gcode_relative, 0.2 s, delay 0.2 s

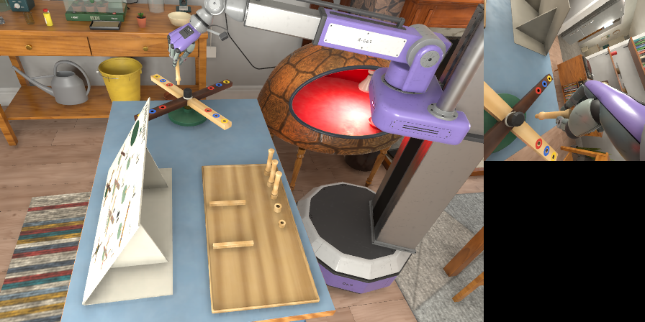R 858 189 218, 34 -19 -92, 49 87 0, 0, tips 15 39 122, 16 63 122, 7 32 70, -8 28 65, -17 31 57. Camera 427 1177 730, 13 -73 -67, -97 -24 8

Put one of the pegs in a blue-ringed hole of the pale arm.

G91 G1 X33.1 Y-26.8 Z-8.1 A-0.3 B-0.1 C-1.6 S0.5
